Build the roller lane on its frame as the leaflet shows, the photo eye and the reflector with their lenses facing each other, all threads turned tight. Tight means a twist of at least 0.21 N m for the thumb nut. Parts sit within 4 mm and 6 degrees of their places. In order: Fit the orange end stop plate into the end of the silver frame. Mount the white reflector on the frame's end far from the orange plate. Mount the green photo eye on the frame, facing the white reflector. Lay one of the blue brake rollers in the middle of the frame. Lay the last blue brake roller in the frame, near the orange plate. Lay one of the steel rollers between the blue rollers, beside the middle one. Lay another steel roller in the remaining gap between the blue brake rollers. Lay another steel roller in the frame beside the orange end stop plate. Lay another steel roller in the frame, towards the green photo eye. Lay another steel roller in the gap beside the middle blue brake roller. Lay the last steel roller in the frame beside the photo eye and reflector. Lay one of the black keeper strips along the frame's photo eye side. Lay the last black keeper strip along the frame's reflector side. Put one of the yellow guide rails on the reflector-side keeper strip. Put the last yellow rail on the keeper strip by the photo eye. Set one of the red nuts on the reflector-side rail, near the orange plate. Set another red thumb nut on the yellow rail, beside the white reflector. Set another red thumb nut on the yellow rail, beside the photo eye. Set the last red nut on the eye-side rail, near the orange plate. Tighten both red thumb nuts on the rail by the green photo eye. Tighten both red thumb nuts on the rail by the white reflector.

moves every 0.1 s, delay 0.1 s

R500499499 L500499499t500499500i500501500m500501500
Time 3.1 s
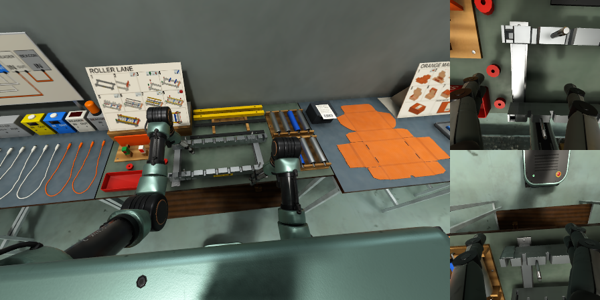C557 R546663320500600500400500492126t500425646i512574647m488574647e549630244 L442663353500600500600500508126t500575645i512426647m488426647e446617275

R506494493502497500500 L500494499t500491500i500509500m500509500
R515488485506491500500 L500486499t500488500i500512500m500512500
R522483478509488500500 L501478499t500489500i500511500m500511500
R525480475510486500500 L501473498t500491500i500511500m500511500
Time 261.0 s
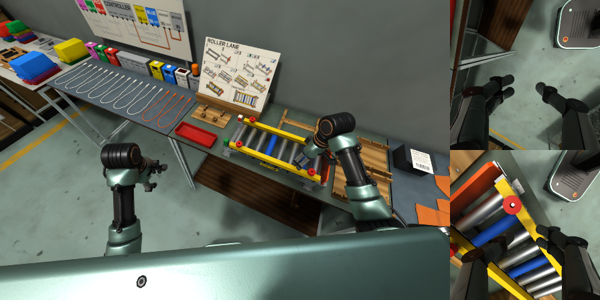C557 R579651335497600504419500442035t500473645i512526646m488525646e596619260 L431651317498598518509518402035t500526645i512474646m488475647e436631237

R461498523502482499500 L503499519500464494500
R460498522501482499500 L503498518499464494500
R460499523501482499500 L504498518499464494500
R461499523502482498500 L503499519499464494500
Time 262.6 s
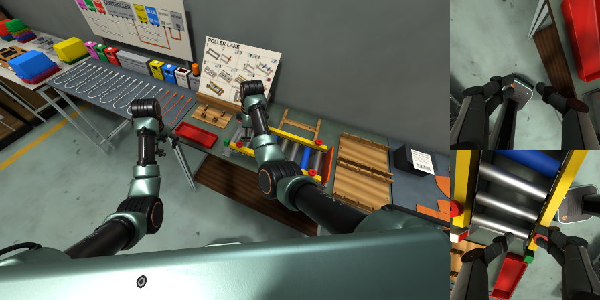C557 R523650370501600499496499400035t500473645i512525646m488526646e537606293 L437651351500600503578498563035t500526645i512474646m488475647e443618273

L504499519499464499500
R501499499 L504499521499464499500
L504499520499467500500
L503498512499480500500
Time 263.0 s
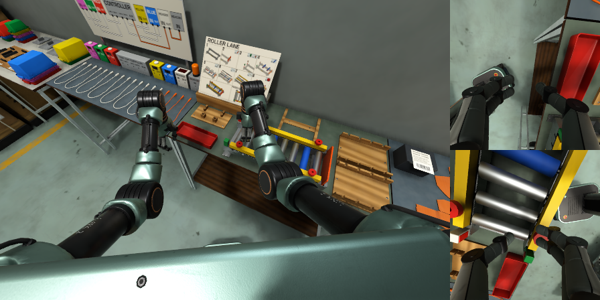C557 R523650370500600500496500400035t500473645i512525646m488526646e537606293 L439651360500600500534500594035t500526645i512474646m488475647e443611282

hold
L500499498501499500500
hold
hold
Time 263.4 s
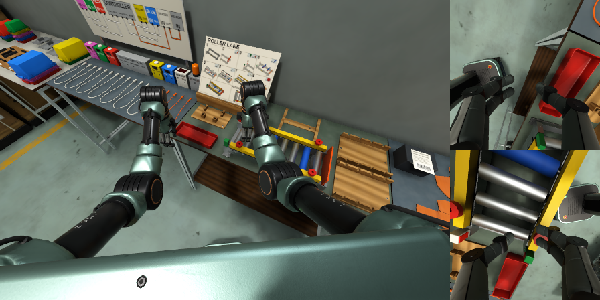C557 R523650370500600499496499400035t500473645i512525646m488526646e537606293 L439650363500600500517500599035t500526645i512474646m488475647e443609285

B500500499
B499500493
B497501480
B494503465
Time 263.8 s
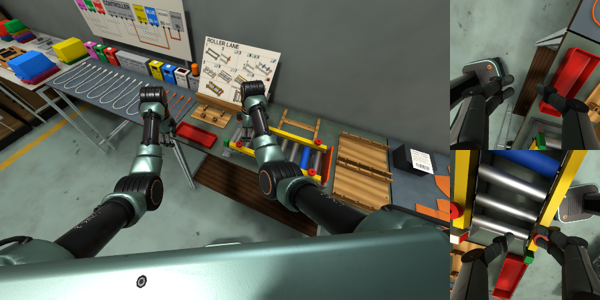C557 R523650370500600499496499400035t500473645i512525646m488526646e538606293 L439651363500600500517500599035t500526645i512474646m488475647e443609285

B492504451
B490504442
B489504434
B489505428
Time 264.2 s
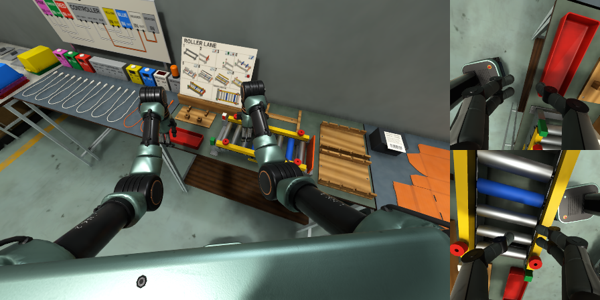C557 R523650370500600499496499400035t500473645i512525646m488526646e538606293 L439651363500600500517500599035t500526645i512474646m488475647e443609285

B489505426
B489505427
R499499499 B489505429
B490505436
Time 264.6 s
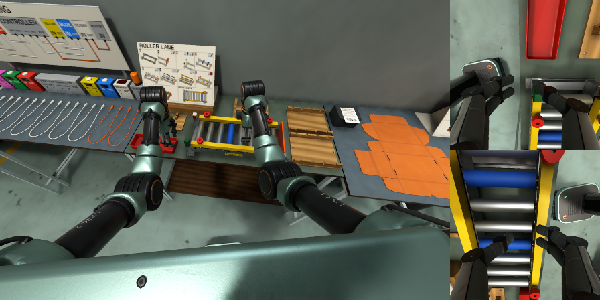C557 R523650370500600499495499400035t500473645i512525646m488526646e537606293 L439651363500600500517500599035t500526645i512474646m488475647e443609285

B491503448
B493502459
B496502473
B499501489
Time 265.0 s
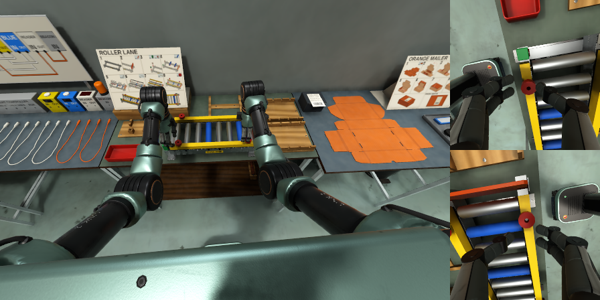C557 R523650370500600500496500400035t500473645i512525646m488526646e537606294 L439650363500600500517500599035t500526645i512474646m488475647e443609285

hold
hold
hold
hold
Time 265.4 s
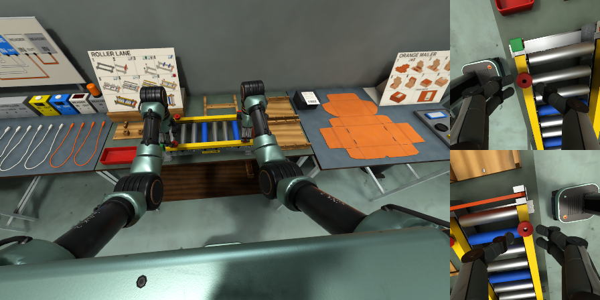C557 R523650370500600499495499400035t500473645i512525646m488526646e538606293 L439651363500600500517500599035t500526645i512474646m488475647e443609285

hold
hold
hold
hold
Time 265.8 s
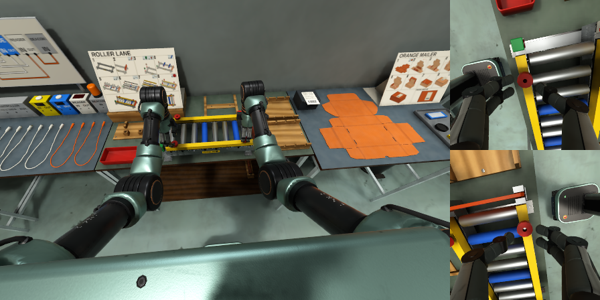C557 R523650370500600500496500400035t500473645i512525646m488526646e537606293 L439650363500600500517500599035t500526645i512474646m488475647e443609285

hold
hold
hold
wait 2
R501507500 L501506499
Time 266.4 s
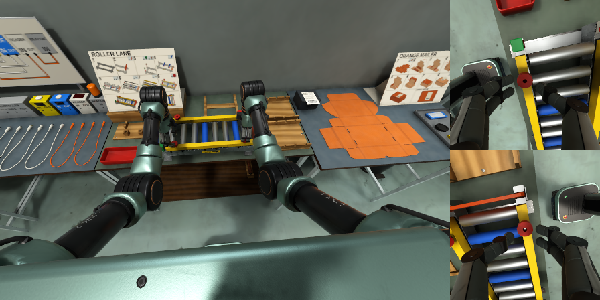C557 R523650370500600500496500400035t500473645i512525646m488526646e537606293 L439650363500600500517500599035t500526645i512474646m488475647e443609285

R501514500 L501513500
R501517500 L501516500
R501514500501499500500 L500514500
R501508499 L500508498
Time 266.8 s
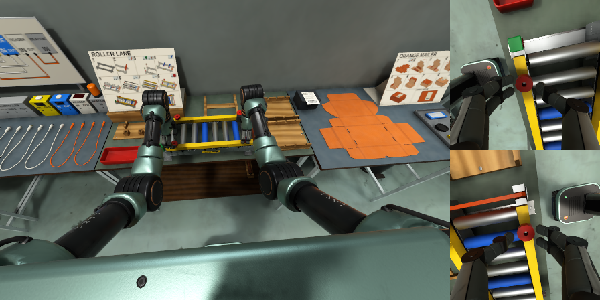C557 R523655371500600499495499400035t500473645i512525646m488526646e538607293 L440655364500600500517500599035t500526645i512474646m488475647e443609285

hold
hold
hold
R500499498500502500500t500504500i500496500m500497500 L501499499500502500500t500496500i500504500m500504500
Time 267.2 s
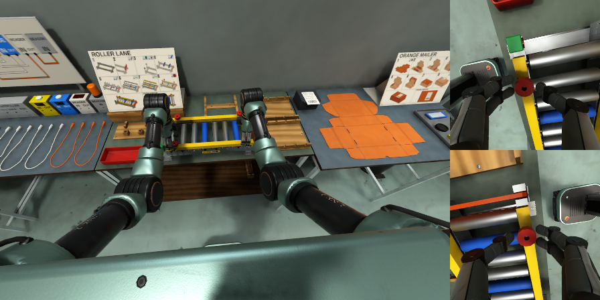C557 R523658371500600500496500400035t500473645i512525646m488526646e538607293 L440658363500600500517500599035t500526645i512474646m488475647e443610284

R500499499500504500500t500505500m500491500 L501499500500504500500i500505500m500505500
R500499499500505500500t500505500i500495500m500496500 L500499499500505500500t500496500m500505500
R500499499500505500500t500505500i500495500m500496500 L500499499500505500500t500496500i500505500m500505500
R501499499500505500500t500505500i500495500m500501500 L500499499500505500500t500496500i500505500m500500499
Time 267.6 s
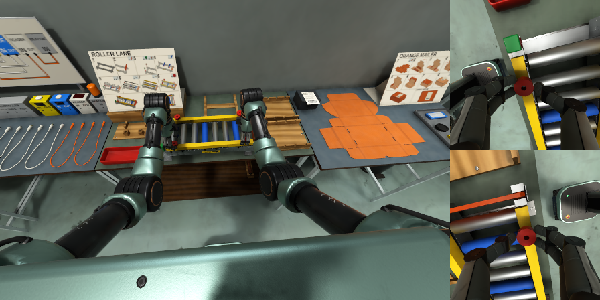C557 R523658371500600500492500400027t500478645i512522646m488521647e538607293 L440658364500600500522500598028t500523645i512478646m488478647e443609284

R501499499500508500500t500506498i500496499m500496499 L500499499500508500500t500499500i500501500m500501500
R501499499500526500500t500518492i500487495m500485495 L500499499500525500500t500488495i500509497m500511496
R501499498500544500500t500529484i500477490m500475490 L501499498500544500500t500478490i500517493m500520493
R500499498500554500500t500532482i500474488m500472488 L501499498500555500500t500476489i500518493m500521492
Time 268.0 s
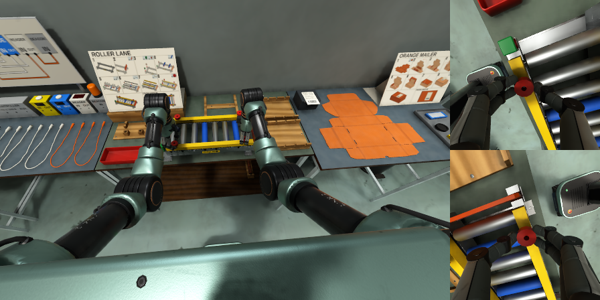C557 R523658371500600500473500404023t500481645i512520646m488521646e538607293 L440658364500600500539500592024t500521645i512481647m488479647e443609284

R500498498500555500500t500532482i500474488m500472488 L501498498500556500500m500521492
R500498498501556500500 L501498497500556499500t500475488i500517493m500522491
R500498498501556500500 L501498497500556499500t500472486i500520492m500524490
R499498498500557500500i500474489 L500498497500556500500t500469483i500522490m500527488
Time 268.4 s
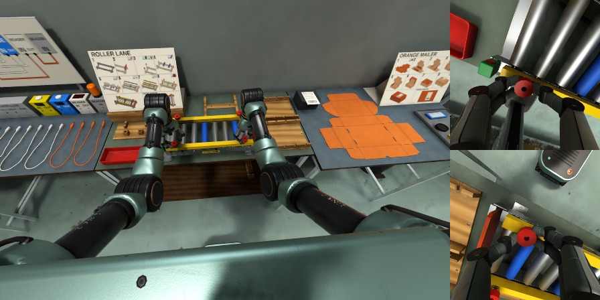C557 R524658370500600500412500452020t500482644i512519646m488519646e538608292 L440658363500600499594500535021t500519645i512483646m488480646e443609284

R499498498500556500500 L500498497501556500500t500468482i500524489m500528487
R499498498500556500500 L500498497500556500500
R499498499500556500500 L499498497500556500500
R499498499500556500500 L499498497500556500500
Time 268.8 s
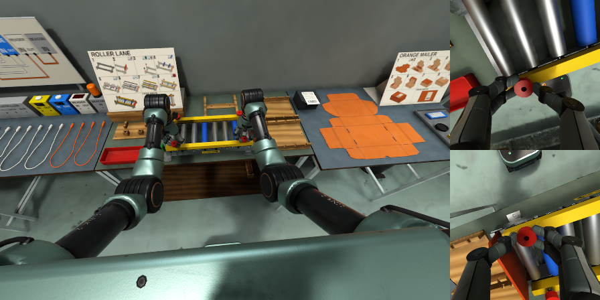C557 R524658370500600500405500532020t500482644i512518646m488519646e538608292 L440658363500600500590500456020t500519644i512483646m488480646e443610284

R499498499500557499500 L498498498500556500500
R499498499500557499500 L498498498500557500500
R499498500501556500500 L498498498500556500500
R499498500501556500500 L498498499500555500500
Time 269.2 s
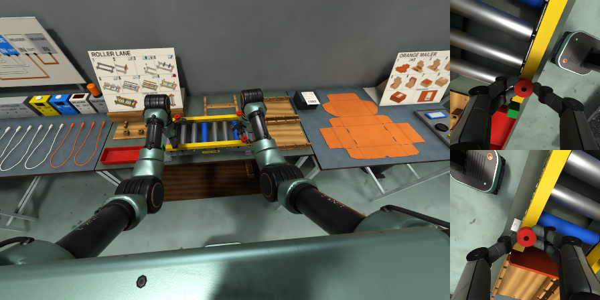C557 R523658370500600499460501592020t500482644i512518646m488519646e538608292 L440658363500600500528500404020t500519644i512483646m488480646e443610283

R499498500500556500500 L497498499499555500500
R499498500500556500500 L498498499499557500500
R499498500500556500500 L498498500500556500500
R499498501500556500500 L498498500500556500500
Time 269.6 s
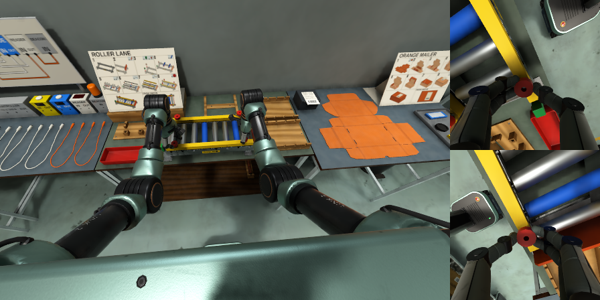C557 R523658370500600500539500592020t500482644i512518646m488519646e538608292 L440658363500600500449500414020t500519644i512483646m488481646e443610284

R500498501500555500500 L498498500500555500500
R500498501500556500500 L499498501500556500500
R500498501500557500500 L499498501500557500500
R500498501500556500500 L499498501501556500500
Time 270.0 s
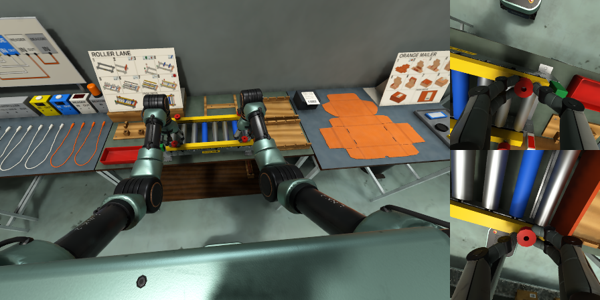C557 R523658370500600500594500534020t500482644i512518646m488519646e538608292 L439658363500600500402500479020t500519644i512483646m488481646e442610284

R501498500500556500500 L500498501501556500500
R501498500500555500500 L500498501501555501500
R501498500500555500500 L501498501500555501500
R501498500500557500500t500528485i500477490m500476490 L501498500500556500500
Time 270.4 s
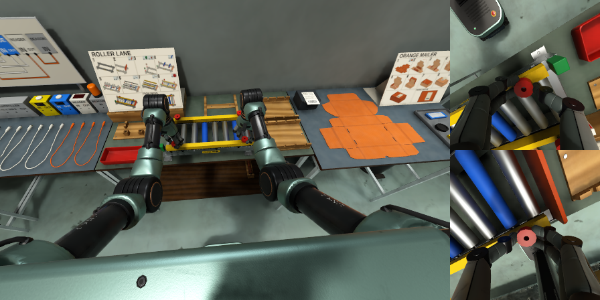C557 R523658371500600500589500455020t500482644i512518646m488519646e538607292 L439658363500600500417500556020t500519644i512483646m488480646e442610284

R501498500500553500500t500531483i500475489m500473489 L501498500501552500500
R501498499500533500500m500473488 L501498500501533500500
Lt500471485i500522491m500527489
Rt500529484i500476490m500475489 L501498499500502500500t500476489i500517493m500522491
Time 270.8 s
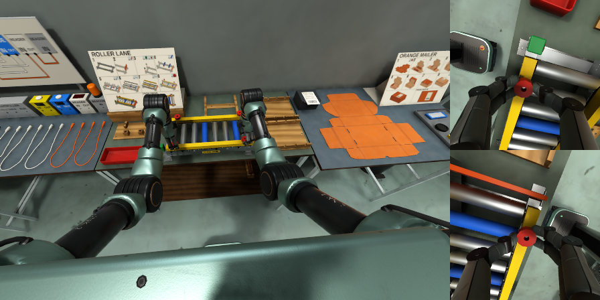C557 R523658371500600500539500408020t500482644i512518646m488519646e538607293 L439658363500600500472500596020t500519644i512483646m488480646e442610284

Rt500524489i500481493m500479492 Lt500475488i500518493m500524491
R500498499501500500500t500522490i500482493m500481493 Lm500523491
Lt500476489i500517493m500522491
R500498499500499500500t500512496i500491497m500490497 L501498499501499500500t500487495i500509497m500512496
R500498499500496500500t500501500i500499500m500499500 L501498499501497500500t500499500i500501500m500501500
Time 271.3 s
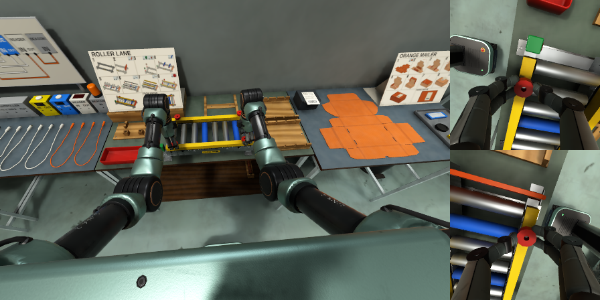C557 R523658371500600500538500407020t500482645i512519646m488520646e538607292 L439658363500600500474501597020t500519644i512483646m488480646e443609284

R500498499500495500500t500499500i500501500m500501500 L501498499500495500500t500501500i500499500m500499500
R500499499501494500500t500498500i500502500m500502500 L501498499500494500500t500502500i500498500m500498500
R500499499500483500500t500497499i500503499m500503499 L501499499500483500500t500503500i500497500m500497500
R501499498500464500500t500497499i500503499m500503499 L501499499500463500500i500497500
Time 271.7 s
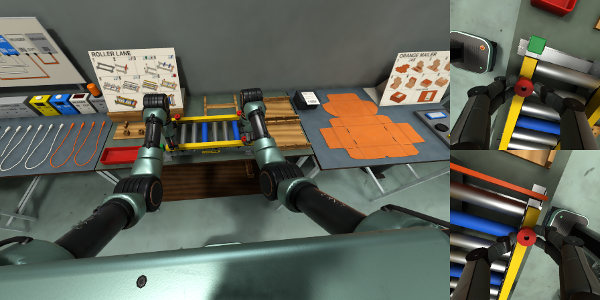C557 R523658371500600500544500410025t500479645i512521647m488522647e538607293 L439658364500600500468500595025t500521645i512481646m488478647e442609284

R501499498500450500500t500497499 L500499499500450501500i500497499m500498499
R501499498500444500500t500498500m500501500 L500499499500445501500t500501499
R500499498500443500500t500498501i500501501 L500499498500444500500
R500499498500445500500t500498501i500501501m500501501 L500499498500445500500t500501500i500498500m500499500
